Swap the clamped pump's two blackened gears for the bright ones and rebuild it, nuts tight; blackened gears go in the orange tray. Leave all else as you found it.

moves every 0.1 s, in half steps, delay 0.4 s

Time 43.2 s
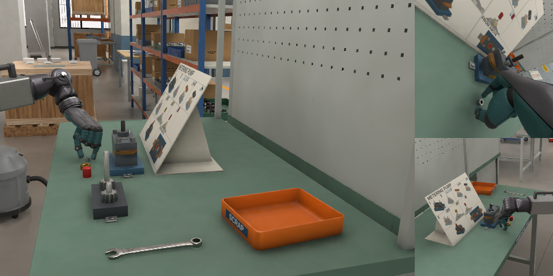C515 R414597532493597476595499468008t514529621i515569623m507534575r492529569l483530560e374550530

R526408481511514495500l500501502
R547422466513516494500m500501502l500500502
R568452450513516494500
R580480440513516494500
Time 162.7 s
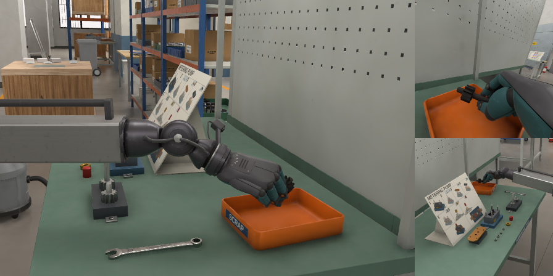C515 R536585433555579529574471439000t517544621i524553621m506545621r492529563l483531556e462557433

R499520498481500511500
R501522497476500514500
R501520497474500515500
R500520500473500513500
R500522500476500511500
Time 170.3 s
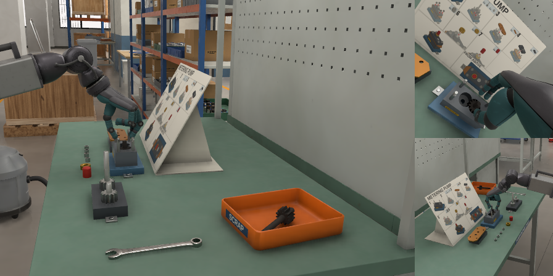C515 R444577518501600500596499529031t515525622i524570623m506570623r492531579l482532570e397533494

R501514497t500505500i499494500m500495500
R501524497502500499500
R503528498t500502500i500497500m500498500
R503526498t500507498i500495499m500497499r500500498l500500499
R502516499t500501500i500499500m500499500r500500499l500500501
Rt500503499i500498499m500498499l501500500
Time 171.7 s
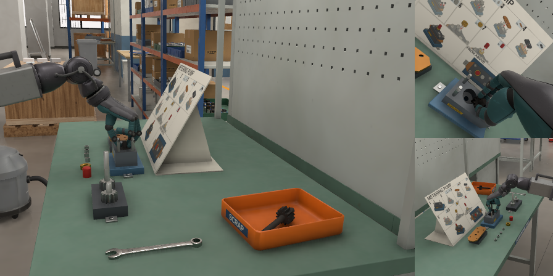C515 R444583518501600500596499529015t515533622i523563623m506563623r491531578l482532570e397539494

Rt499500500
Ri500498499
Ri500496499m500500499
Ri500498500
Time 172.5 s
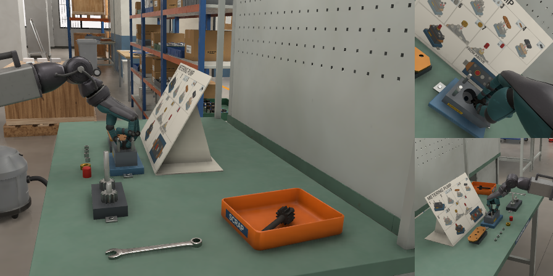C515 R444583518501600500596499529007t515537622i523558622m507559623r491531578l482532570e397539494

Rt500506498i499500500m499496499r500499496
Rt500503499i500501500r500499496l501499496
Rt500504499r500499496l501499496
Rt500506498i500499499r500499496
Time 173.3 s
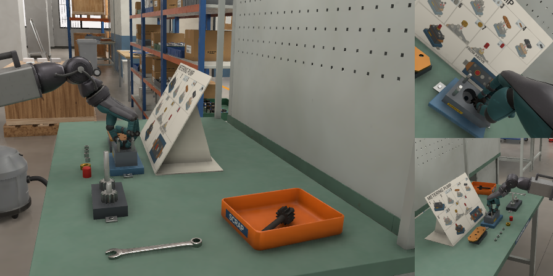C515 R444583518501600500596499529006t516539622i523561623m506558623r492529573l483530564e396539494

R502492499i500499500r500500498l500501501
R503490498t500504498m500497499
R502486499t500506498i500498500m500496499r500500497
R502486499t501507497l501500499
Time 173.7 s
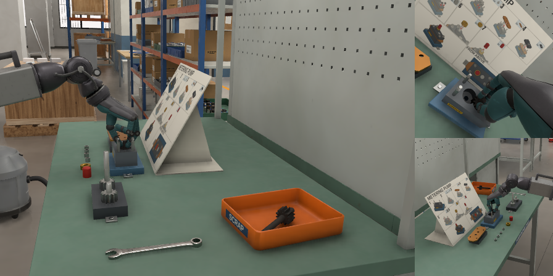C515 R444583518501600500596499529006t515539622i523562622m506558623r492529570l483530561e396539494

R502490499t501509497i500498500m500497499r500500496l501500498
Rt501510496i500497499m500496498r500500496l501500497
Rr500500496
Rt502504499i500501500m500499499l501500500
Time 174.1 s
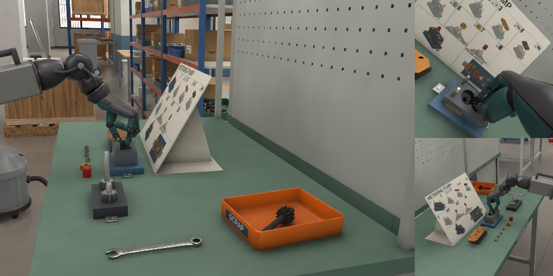C515 R444581518501600500596499529005t514539622i523561623m506557623r492529569l483531561e397537494

Rr499500500l500500502
Rr499500501l500500503
Rt501503499r499500502
Rt501500499i500501500m500502500r500500503l501500504
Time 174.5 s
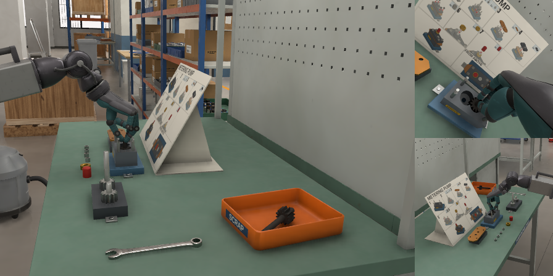C515 R444580518501600500596499529000t514542620i523558622m506554621r492529566l483531558e397536494

Rt501493501i500503501m501506502r500501507l500501505
Rt501490502i500504501m501509502l500501509
Rt501490502l500501505
Rt500493501r500501503
Rt500497500m500502500r499501503l500501502
hold
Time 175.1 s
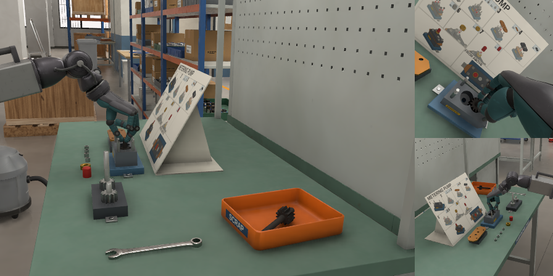C515 R444580518501600500596499529004t514541620i523561622m506556621r492529570l483531562e397536494

Rl500501502
R502506499l500500502
R502512499
R501516497
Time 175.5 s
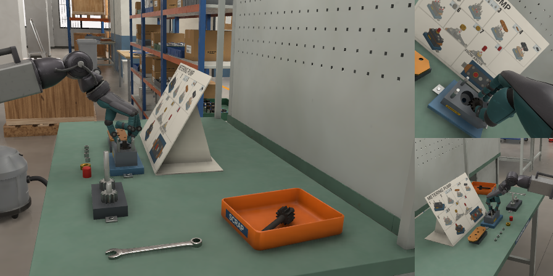C515 R444580518501600500596499529019t515531622i523564623m507564623r491531576l482532568e397536494

R502514496l500500501
Rl500500501
R502502499
hold
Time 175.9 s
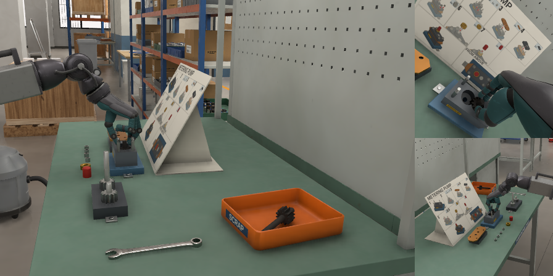C515 R444582518501600500596499529019t515531622i523564623m507564623r491531578l482532569e397537494

hold
Rt500502500i500497499m500498500
Rt500505500i500494499m500495500
Rm500495500
Rt500505500i500498500m500495500
Rt500504500i500498500m500494500
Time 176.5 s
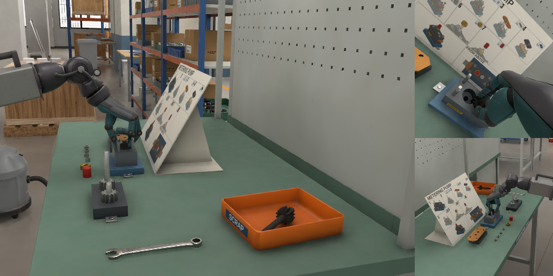C515 R444583518501600500596499529019t515531622i523564623m507564623r491531578l481532570e397539494

Rt500504500i500496499m500494500
Rt500502500m500500499
Rt500499500i500496499
Rt501508497i499498500m499493497l501500500
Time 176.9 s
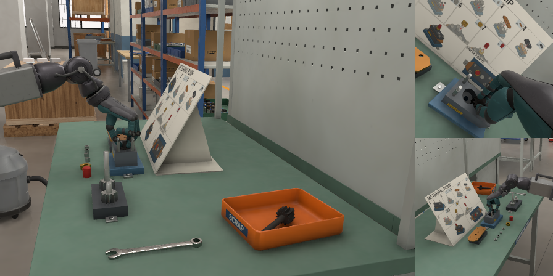C515 R444583518501600500596499529008t515536622i523559622m507559623r491531578l481532570e397539494

Rt501515494i499495499m499488496r501499496l501500497
Rt502516493l502499496
Ri499495499m499491497r500499496
Rt501515494r500499496l502500496
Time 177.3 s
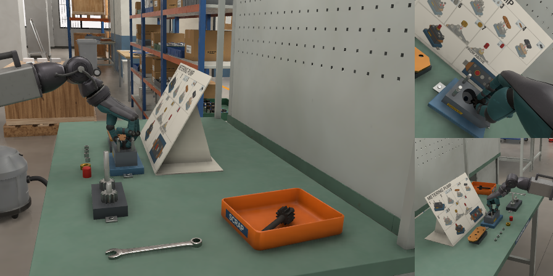C515 R444583518501600500596499529007t515536623i524557622m507558623r491531578l481532570e397539494

Rt501515494i499494498r500499496l501500496
Rr500499496
Rr500499496l501499496
R502498499r500499496l501500496
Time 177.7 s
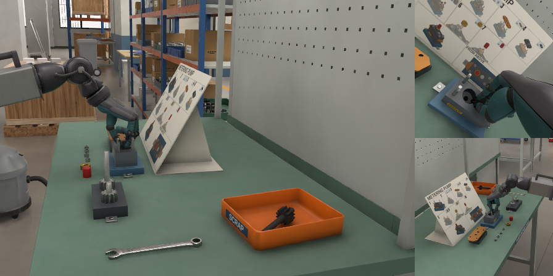C515 R444583518501600500596499529003t516538622i524556622m506555623r492530574l483531566e397539494

R502494499
R502492499t500514494r500499496l500500498
R501488497
R501486497i498494498r500500496l500500499
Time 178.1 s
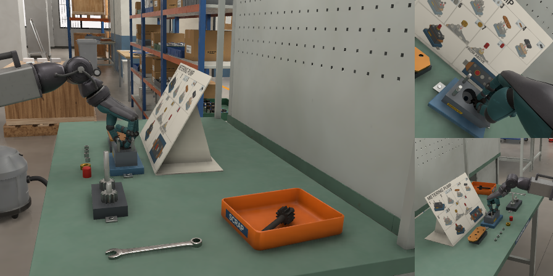C515 R444583518501600500596499529002t516538622i524556621m506554623r492529570l484531561e397539494

R502486499
hold
R501496497t500515494i498492498m500492496r500501497
R501498497t501517492i498491497m500491495
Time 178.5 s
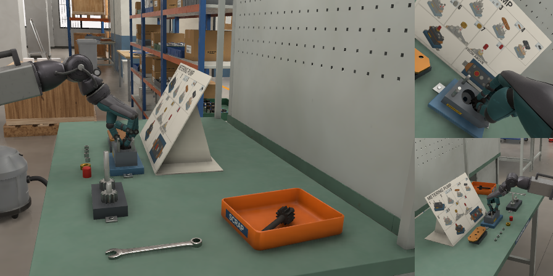C515 R444582518501600500596499529002t516539622i524556621m505554623r492528567l483531558e397538494

Rt501519492i498490497m500490495
Rt501519491
hold
Rt500518492m499491496
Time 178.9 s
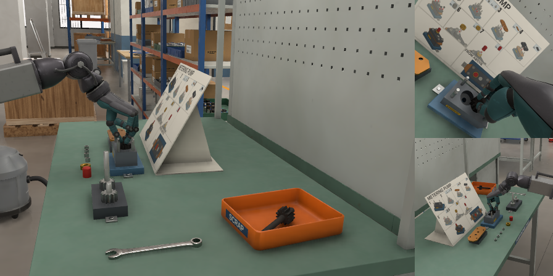C515 R444580518501600500596499529002t516539621i524557622m506554623r492529565l483531557e397536494

R502494499
R502490499t500516493i498492497m500492496
R501488497t500515494i498493498
R501488497m500493496
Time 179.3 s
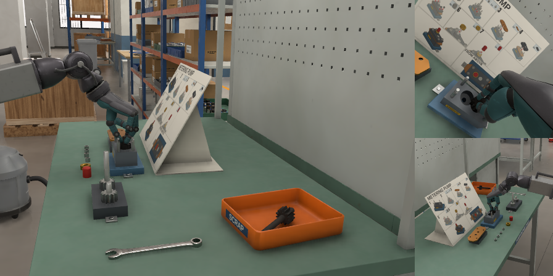C515 R444580518501600500596499529001t516539621i524556621m506554623r492529564l483531557e397536494

R502488499t500514494
R502488499
Rm500493497
hold
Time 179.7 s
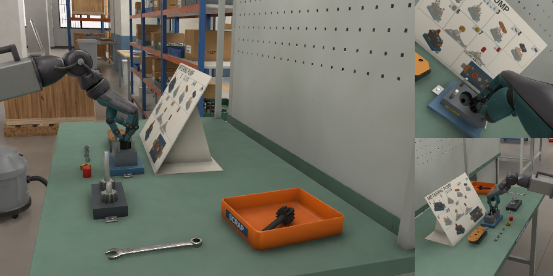C515 R444578518501600500596499529002t515539622i524556622m507555623r492529564l483531557e397535494

hold
R502476499
R502452499
R501438497
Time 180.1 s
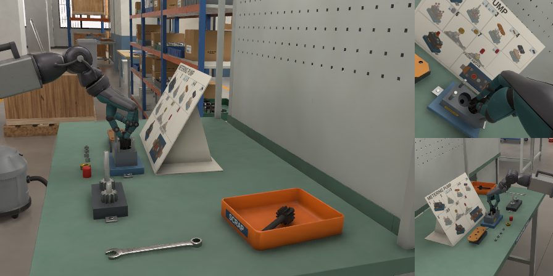C515 R444577518501600500596499529002t515539622i524556621m506555623r492529564l483531557e397533494

R507436496
R532444483499500498500
R560458472501500497500
R580476461501500494500
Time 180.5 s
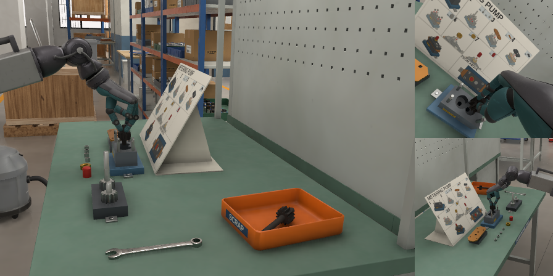C515 R444570518501600500596499529002t515539622i524556621m506555623r492529564l483531557e397529494

R589488453503500493500
R590496447503500491500
R590498445503500491500
R590500440502500489500
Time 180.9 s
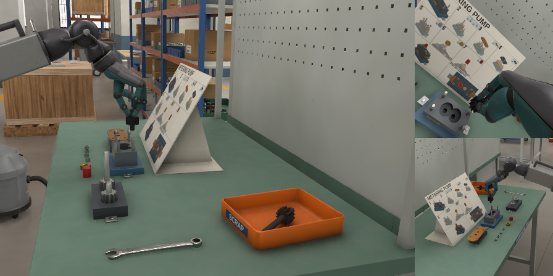C515 R452560514503600500596497529002t515539622i524556621m506555623r492529564l483531557e403520492

R589500436502500489500
R585500434502500489500
R586500431504500488500
R585500426504502488500
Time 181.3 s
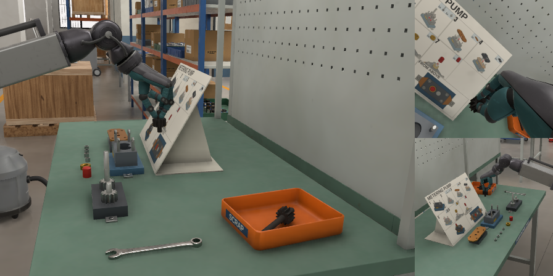C515 R472559503508600502595491529002t515539622i524556621m506555623r492529564l483531557e418519483

R582500421504502488500
R580500418504500488500
R579498416502500489500
R578500412502500489500
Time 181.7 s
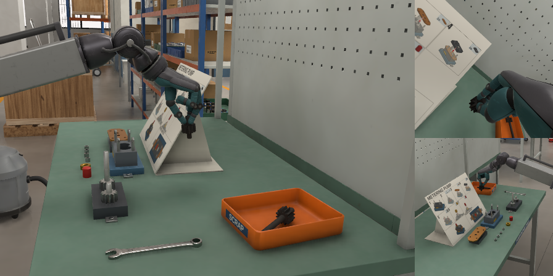C515 R490559489516599504594484529002t515539622i524556621m506555623r492529564l483531557e432521471

R576502409502500489500
R574506405503502491500
R568516407503502491500
R557540416503500491500
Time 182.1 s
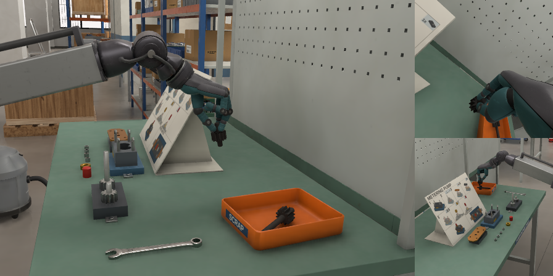C515 R506559474522597506593477529002t515539622i524556621m506555623r492529564l483531557e446523456

R546560431502500492500
R529568457500500493500
R513564477501502494500
R503540493t500513495m500493497
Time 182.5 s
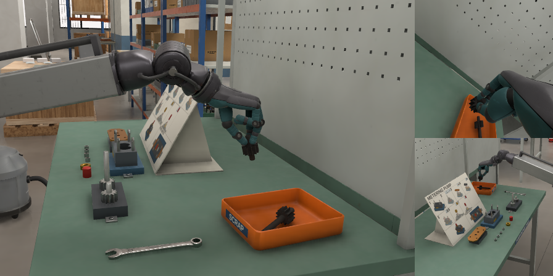C515 R522561455529595508591470528002t515539622i524556621m506555623r492529564l483531557e458527439

R499514498
hold
hold
hold
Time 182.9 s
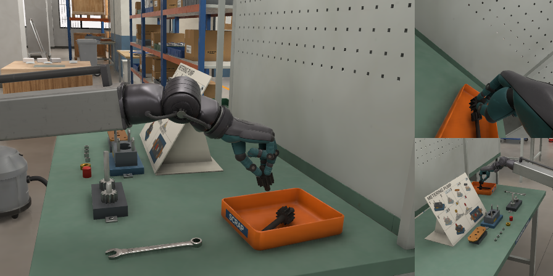C515 R529575444533594509590465527002t515539622i524556621m506555623r492529564l483531557e463540430

hold
hold
R500498500
R498498501
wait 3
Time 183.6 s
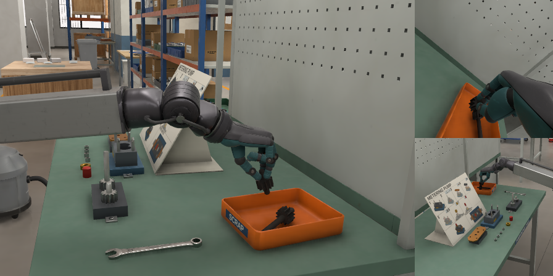C515 R529576445534594509590465527002t515538622i524556621m507555623r492529564l483531557e463542430

R496520498504498488500
R492542496506498477500
R490554492508500473500
R490552492509500474500
R494544494506500484500
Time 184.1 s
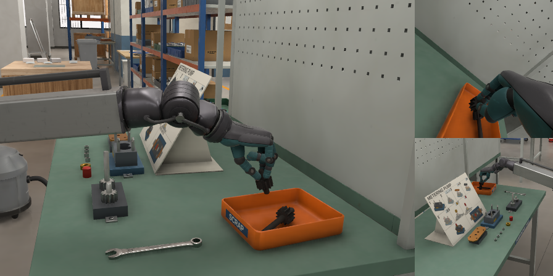C515 R528576445534594509590465527002t515538622i524556621m507555623r492529564l483531557e463542430

R498530497
R500514500
hold
hold
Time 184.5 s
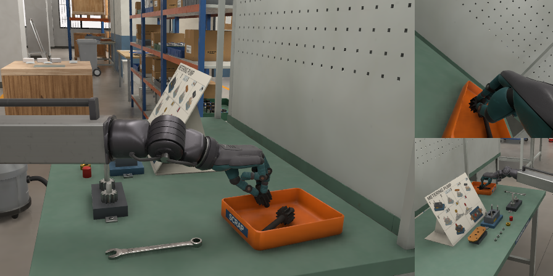C515 R527586444550586514582448525002t515538622i524556621m507555623r492529564l483531557e456558428

hold
Rt500507498i499496499m500497499r500500499
Rt500501500i500501500m500501500r500500499l500500499
Rt500499500r499500500l499500500
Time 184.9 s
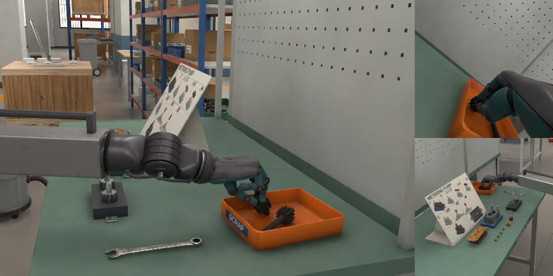C515 R527590444552584515580446525002t515538622i524556621m507555623r492529564l483531557e455563427

R502500499m500501500r499500500l500500501
Rt500499499i500501500m500501500r500500501l500500501
Rm500502500r501500500
Rt500496499i500505501m500506500l501500501
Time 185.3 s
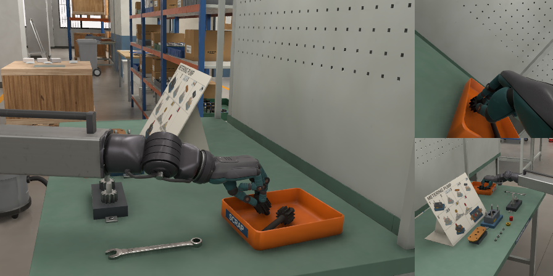C515 R527590444552584515581446525004t515537622i524557622m507555624r492529564l483531556e455563427

R499498498t500492499i500509501m500512499r500500503l500500506
R492488496t500489500i499510501m500512499r499499506l500499507
R487478494t500489500i499510500m500512499r499502509l499501507
R482472495t500488500i500511500m500510500r499502507l500501504
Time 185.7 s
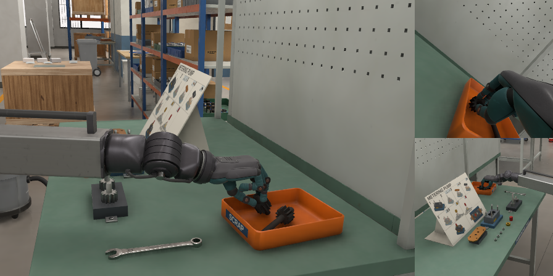C515 R527590444552584515581446525008t515535622i524558622m507557624r492529565l483531557e455563427

R484468494t500490500i500510500m500509500
R489460495t500495500r500501504l500501506
R493450497r500501503
R479434502499498506500l500501505
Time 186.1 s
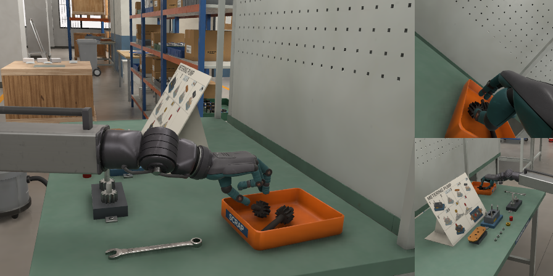C515 R526587444552584515581446525029t515525622i524568623m507569623r492529571l482530563e453561427

R460422505496496512500
R432438507496492515500
R411462507494490516500
R398482505493490519500
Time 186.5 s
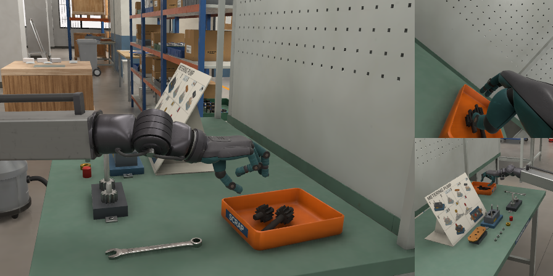C515 R522577443551585515581447525047t515517622i524578623m507578623r492531577l482532569e451553426

R395494508493490522500
R395500508491488523500
R396502507491488526500
R395500505491488526500
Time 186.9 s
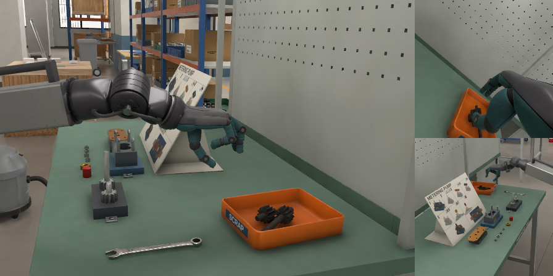C515 R506566444541590514584457531047t515517622i524578623m507578623r492532578l482532570e441539427

R395500505489488524500
R395502505488488522500
R397508504488488522500
R403524502492490520500
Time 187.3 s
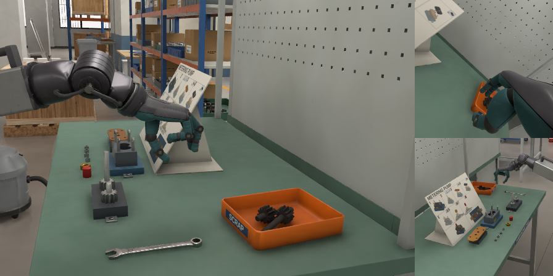C515 R483566446525596510587473540047t515517622i524578623m507578623r492532578l482532570e425532427

R412542501492490517500
R438556501493492514500
R469560501495494511500
R490540499497498507500
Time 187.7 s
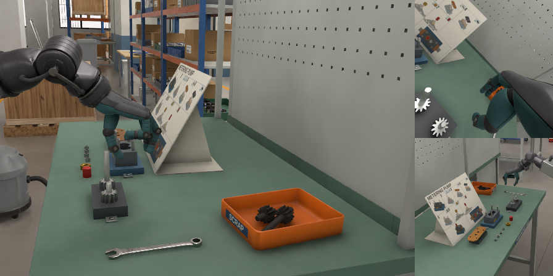C515 R463566447512599505587487548047t515517622i524578623m507578623r492532578l482532570e411528429

R499516498
hold
hold
hold
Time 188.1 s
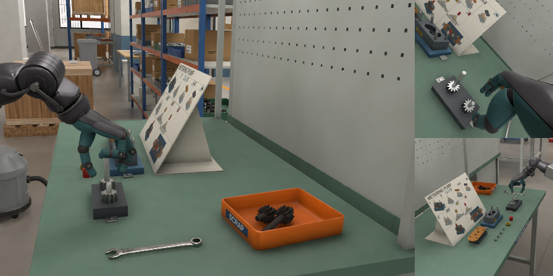C515 R449578447502600500585498553047t515517622i524578623m507578623r492532578l482532570e402534430

hold
hold
R503500498
R503502498
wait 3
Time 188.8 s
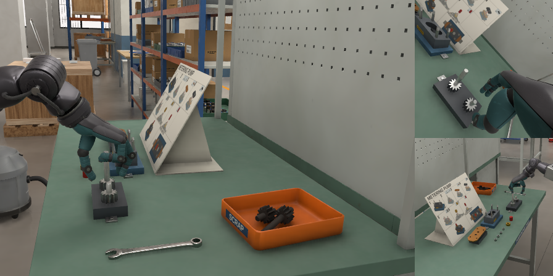C515 R449579447501600500585499552047t515517622i524578623m507578623r492532578l482532570e402535430

R501508502
R500518507
R499528510
R499534510
R502540506
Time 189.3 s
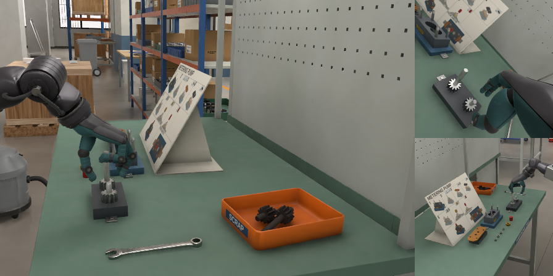C515 R449579447501600500585499552047t515517622i524578623m507578623r492532578l482532570e402536430

R501542502
R500528500
hold
hold
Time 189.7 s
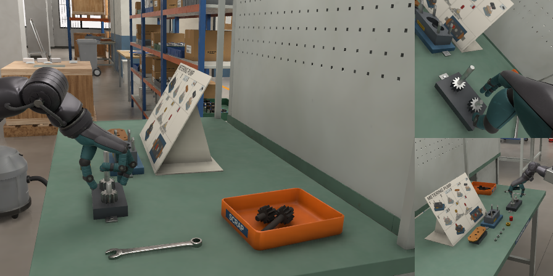C515 R449586449501600500585499552047t515517622i524578623m507578623r492532578l482532570e402540432

hold
Rt500503500i500495499m500497500
Rt500504500i500493499m500496500
Ri500494500m500496500
Rt500504500m500496500
Ri500498500m500496500
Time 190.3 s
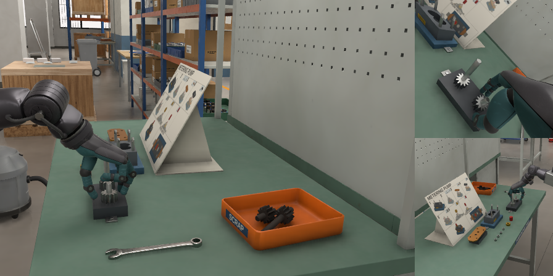C515 R449590449501600500585499553047t515517622i524578623m507578623r492532578l482532570e402545432

Rt500503500i500495500m500496500
Rt500503500i500495500m500496500
Rt500504500m500496500
Rt500504500m500495500
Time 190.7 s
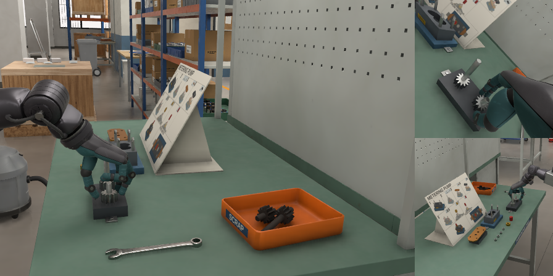C515 R449590449501600500585499552038t515520622i524572623m507575623r492532578l482532570e402545432

Rt500501500m500499500
Rt501511497i499493499m499494498r500499498l500500499
Rt502522493i498487497m499489496r500499496l501499496
Rt503529489i498484496m499485494
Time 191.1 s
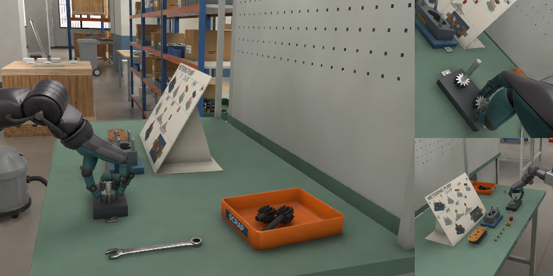C515 R449590449501600500585499552030t515524622i524567623m507570623r492532578l482532570e402545432

Rt503524491i498486496m500487495r500499496l502499496
Rt502520493i499488497m500489496r500499496l502500496
R502500499r500499496l501500496
Rr500499496l501499496
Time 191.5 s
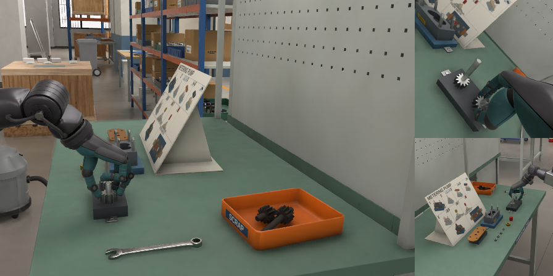C515 R449590449501600500585499553028t515526622i524566623m506569623r492531578l482532569e402545432

Rr500499496l500499496
Rr500499496l500500496
R502498499
R502494499r500499496
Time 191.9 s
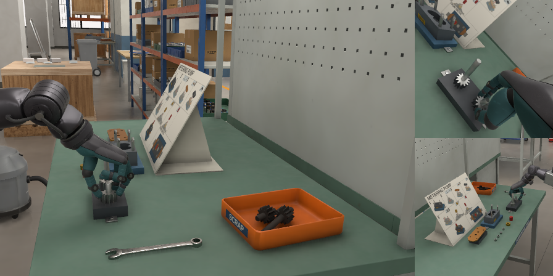C515 R449590449501600500585499552025t515527621i524565623m506568623r492530572l484531563e402545432

R502490499
R502490499t503520493r500500496l500500499
R502482499
R501468497
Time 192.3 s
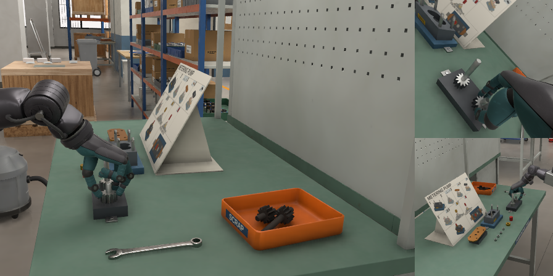C515 R449590449501600500585499552025t515527621i524565623m506568623r492529568l483531558e402545432

R501452497t503523492i497486497m500488496r500501498
R500442500t503525490i497485496m500486495
R502428506499500503500t504528488i497483495m500485494
R503416512
